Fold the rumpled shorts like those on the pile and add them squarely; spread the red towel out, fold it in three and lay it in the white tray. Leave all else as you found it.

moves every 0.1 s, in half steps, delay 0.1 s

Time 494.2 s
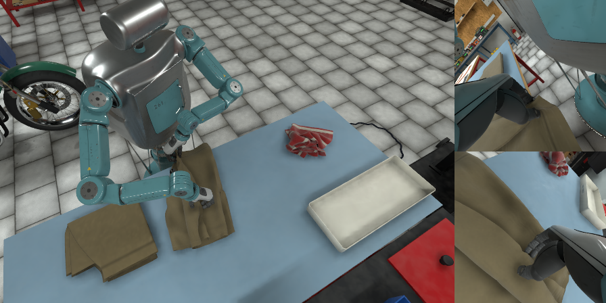C554 R466730352470595490591531528027t515525625i521566626m504568625e388680344 L437731412507600504584492554000t515466625i522452625m504451624e501690474

R498502498t500505500i500494500m500495500
R498502498t500505500i500494500m500495500
Rt500505500i500494500m500495500
R498502500502500498500t500506500i500494500m500495500
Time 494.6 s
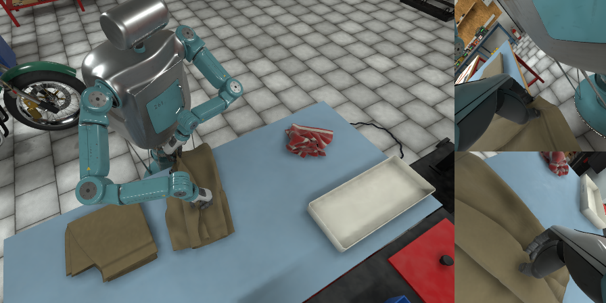C554 R466731352470595490591531528015t516530625i521559626m504562625e388680344 L437731412507600504584492554000t515466625i522452625m504451624e501690474

R498502500t499506500i500494500m500495500
R498502498500500500500t499506500i500493500m500495500
R498502498t500506499i500493499m500495500
R498504500t500507499i500492498m500495500
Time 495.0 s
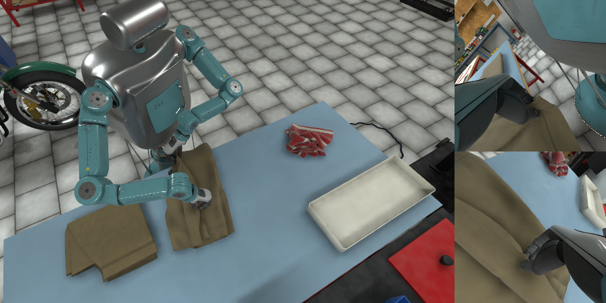C554 R465731351471595491591531529006t515535625i522555627m504557625e387680344 L437731412507600504584492554000t515466625i522452625m504451624e501690474

R496504500t500507499m500495500
Rm500494500
R498502498t500501499i499498499m500494499
R498502498t500504499i499497499m500498499
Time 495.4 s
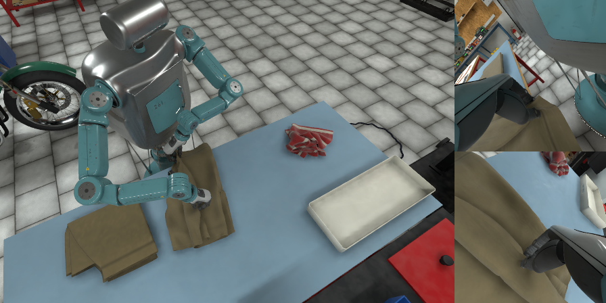C554 R465731351471595491591531529000t515537625i522552626m504552626e387681344 L437731412507600504584492554000t515466625i522452625m504451624e501690474

R496502498t501515495i498490496m500496497
Rt502526490i498484493m501493495
Rt504532485i497479490m501490494
hold
hold
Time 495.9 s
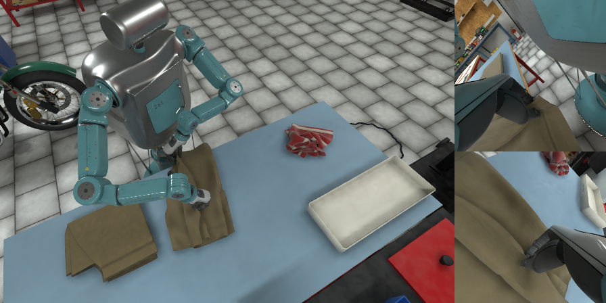C554 R464732351471595491591531529000t515539625i522551626m504551625e386681343 L437731412507600504584492554000t515466625i522452625m504451624e501690474

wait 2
R498492498502500496500
R494482498502500492500
R490472495503500490500
R486466493505500488500
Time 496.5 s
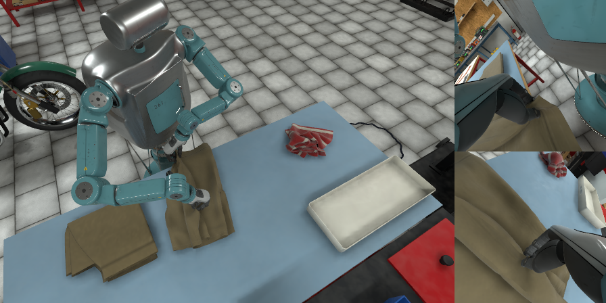C554 R464730351473596492592528529000t516539625i523551626m504551625e384680343 L437731412507600504584492554000t515466625i522452625m504451624e501690474

R481464489505500484500
R475464486505500482500
R471468486505500484500
R471474486505500484500
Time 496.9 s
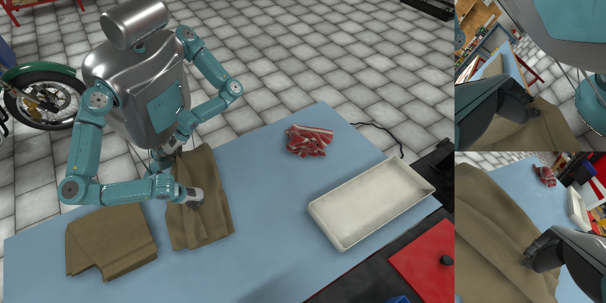C554 R460722349485599495594516530000t516539625i523551626m504551625e372674341 L437731412507600504584492554000t515466625i522452625m504451624e501690474

R475480488505500486500
R479486489505500490500
R488492493
Lm501506497
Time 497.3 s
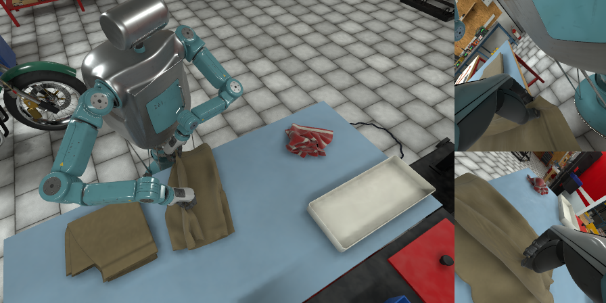C554 R455718347493600498595507530000t516539625i523551626m504550625e365671341 L437731412507600504584492554000t515466625i522452625m504451623e501690474

hold
hold
hold
hold
R490502493500500496500 L500500500502500498500
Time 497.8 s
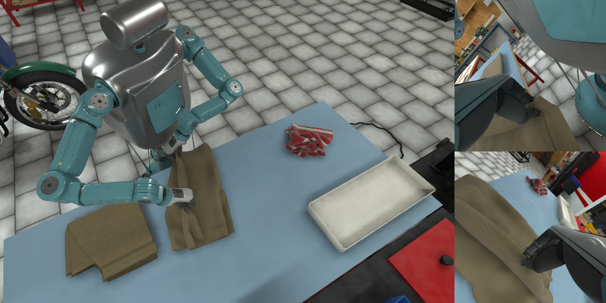C554 R455718346493600498595507530000t516539625i523551626m504550625e365670341 L437731412507600504584492554000t515466625i522452625m505452623e501690474

R479502489502500492500 L498500498
R467504484505500486500 L494498498502500496500
R463506482505498484500 L494500498502500496500
R459510481505498482500 L494500498504500494500
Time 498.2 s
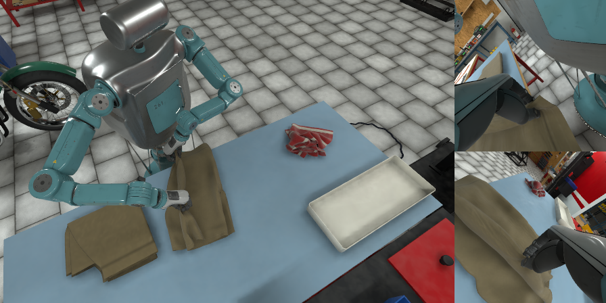C554 R450719344500600501595499530000t516539625i523551626m504550625e356665343 L437731411509599506584489553000t515466625i522452625m505452623e500689472

R457516481505500480500 L494500498504498494500
R457522481505500480500 L494500496504498494500
R461528484505500482500 L494502498504500494500
R467534484505500484500 L494502498504500494500
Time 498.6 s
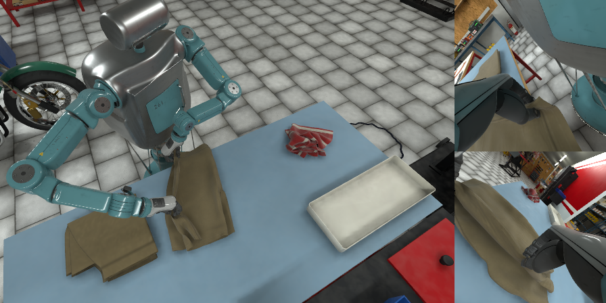C554 R443722341513599504594487530000t515539625i523551626m504550625e348657344 L436731411513599509583485554000t515466625i522452625m505452624e499688470

R473536486505500486500 L494502498502500494500
R479532491503500490500 L496502498502500494500
R484526493502500492500 L498502500
R492514496
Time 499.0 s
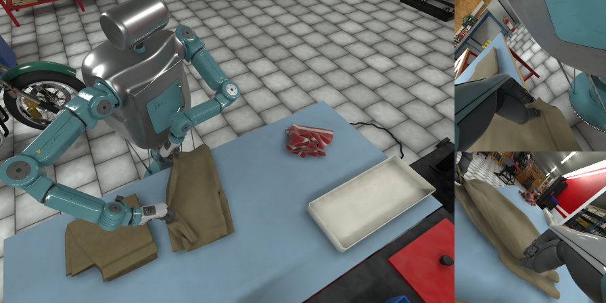C554 R437729339522597507593476529000t515539625i523551626m504550625e346654345 L435731410517598511582480553000t515466625i522452625m505451624e497687467

R498504498500500498500
hold
hold
hold
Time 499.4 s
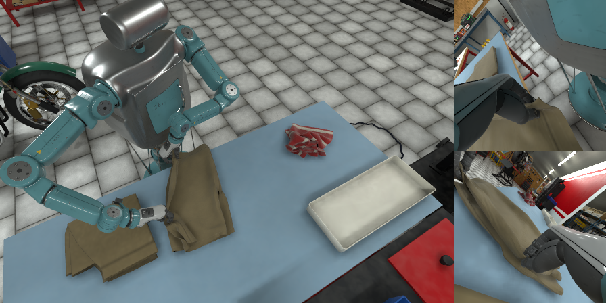C554 R436730338524597508592474529000t516539625i523551626m504550625e345654345 L435731410517598511582479553000t515466625i522452625m505451624e497687466

hold
R500500500500500500500
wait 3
R502498500
R502498500498498502500t502523490i497486494m501496497
R502498500t501504497i498503499m500508500
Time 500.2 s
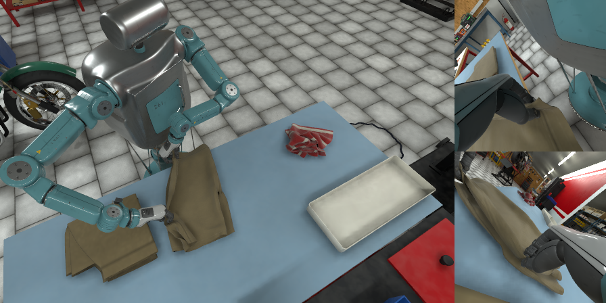C554 R436731338524597508592474528000t516539625i523551626m504550625e345654345 L435731410517598511582479553000t515466625i522452625m505451624e497687466

R502498500500498502500t500487500i499515501m500518501
R502498502500498502500t500483500i499519499m500515500
Rt499481500i500517498m500514500
R500498504500500502500t500491500i500509499m500506500
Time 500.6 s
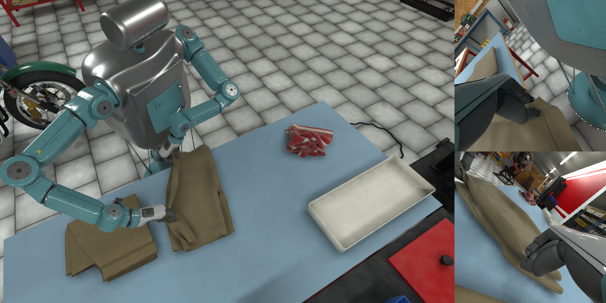C554 R436730338523597507593476530023t515528624i521566626m504566625e346654345 L435731410517598511582479553000t515466625i522452625m505452624e497687467

R500498504500500502500t500498500i500503500
R500498502500500504500i500499501
R500500502
R500500504498498502500i500499500
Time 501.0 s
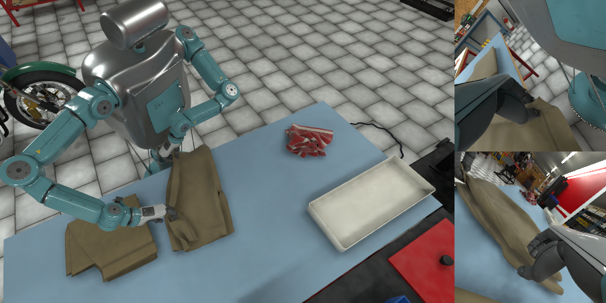C554 R436730339521598507593478529033t515523624i521571625m504570625e346654345 L435731410517598511582479553000t515466625i522452625m505452624e497687467

hold
R500498502500500502500
R500500500
hold
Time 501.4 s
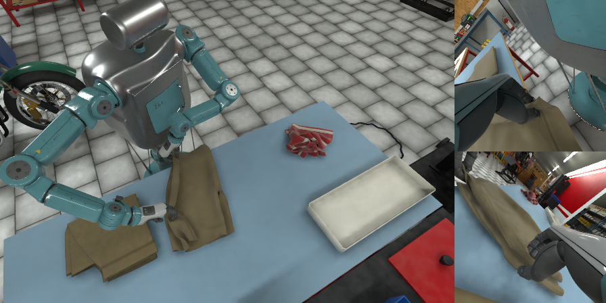C554 R436730339520598506593479530032t515523624i521570625m504570625e346654345 L435731410517598511582479553000t515466625i522452625m505452624e497687467

hold
hold
hold
R498488498498500502500
R496474496498500506500
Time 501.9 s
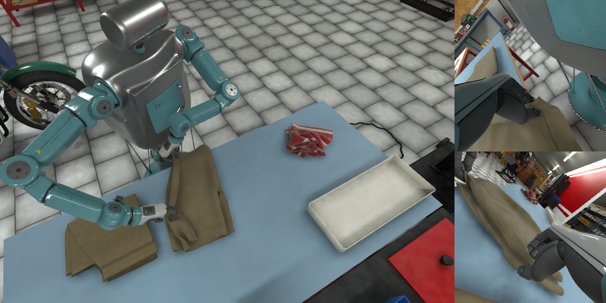C554 R436729339519598506593480530032t515523624i521570625m504570625e346653345 L435731410517598511582479553000t515466625i522452625m505452624e497687467

R497462490497500510500
R497456486497502512500
R495454480495502514500
R498454476495504514500
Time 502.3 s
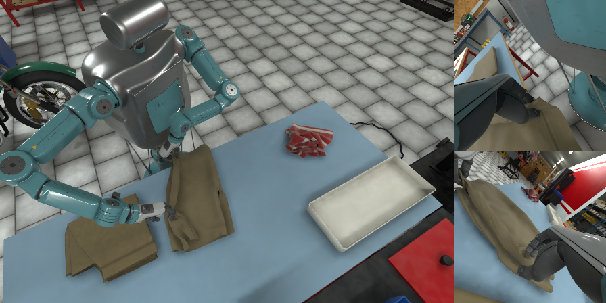C554 R435722337512599504595487530032t515523624i521570625m504570625e345649345 L435731410517598511582479553000t515466625i522452625m505452624e497687467

R500456468497506512500
R502458462497506510500
R505460454497506510500
R509464448497506510500
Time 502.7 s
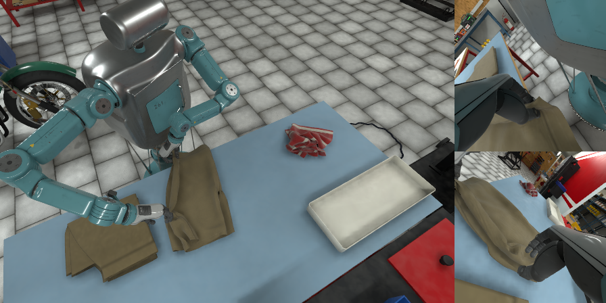C554 R435712329504600501596496526032t515523624i521570625m504570625e346647345 L435731410517598511582479553000t515466625i522452625m505452624e497687467

R511470449497506510500
R511476451497504510500
R511482457498504508500
R510490467
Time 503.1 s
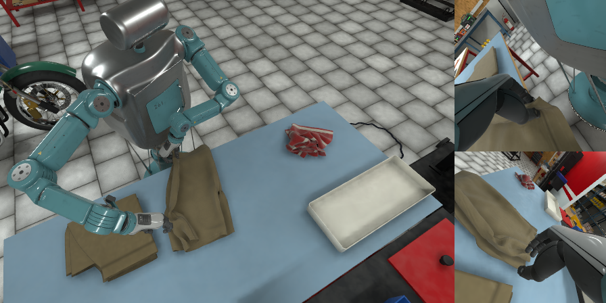C554 R436706318497600499597503523032t515523624i521570625m504570625e351658343 L435731410517598511582479553000t515466625i522452625m505452624e497687467

R505496482
R500498494500500502500
hold
hold
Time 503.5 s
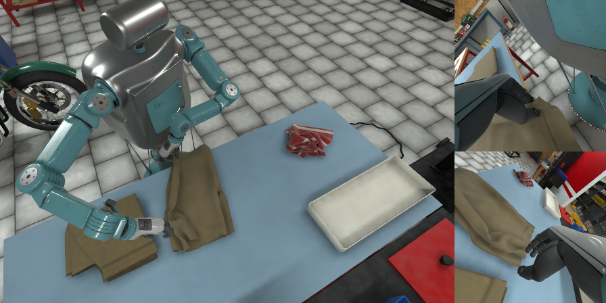C554 R437705315495600499597505522032t515523624i521570625m504570625e355661342 L435731410517598511582479553000t515466625i522452625m505452624e497687467

R514504503498498500500t500497500i500503500m500503500
R526506506498494502500i500504500
R538510508500492504500t500497500m500503500
R545516511500490504500
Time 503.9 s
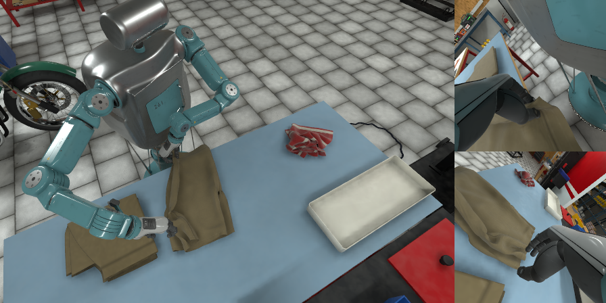C554 R442707316494600498597507525038t515521624i521573625m504573625e360666341 L435731410517598511582479553000t515466625i522452625m505452624e497687467

R549520515498488504500
R551526515498486506500
R551530513498484506500
R547532513498484506500
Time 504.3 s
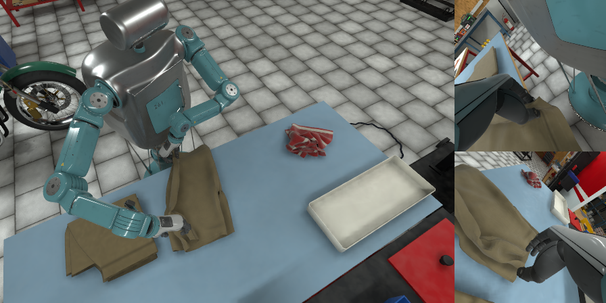C554 R451711319491600497594510533039t515520624i521574625m504574625e370671340 L435731410517598511582479553000t515466625i522452625m505452624e497687467

R541534515498486506500
R539536514498488504500
R535542512496488506500
R531548510496490506500
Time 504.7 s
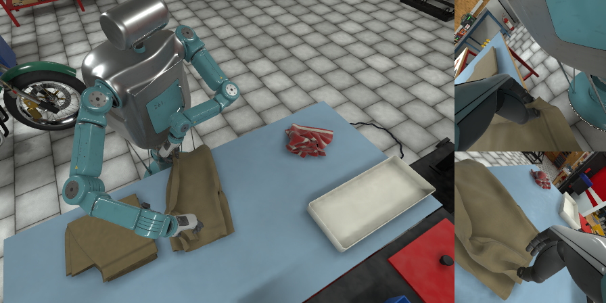C554 R460718321487599494589514543039t515520624i521574625m504574625e381675341 L435731410517598511582479553000t515466625i522452625m505452624e497687467

R520548507
R508546502498498502500
R500538500 L498500500
R500528500
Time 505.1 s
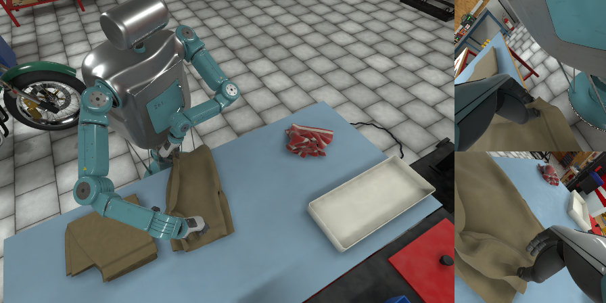C554 R463729322484598491587518546039t515520624i521574625m504574625e388680343 L435731410517598511582479553000t515466625i522452625m505452624e497687467

R498516500
hold
R500500500
hold
Rt500503500i500498500m500497500
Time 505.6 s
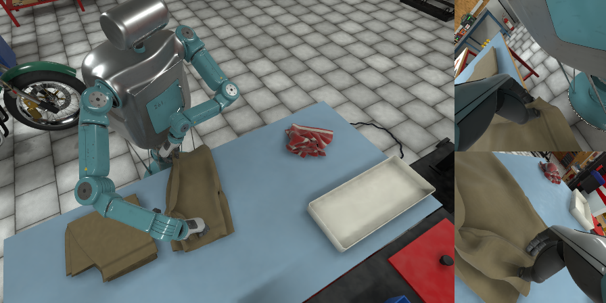C554 R463731322485598491587518546039t515520624i521574625m504574625e387680344 L435731410517598511582479553000t515466625i522452625m505452624e497687467

Rt500506500i500495500m500495500
Rm500495500
Rt500505500i500495500m500495500
Rt500504500i500495500m500495500
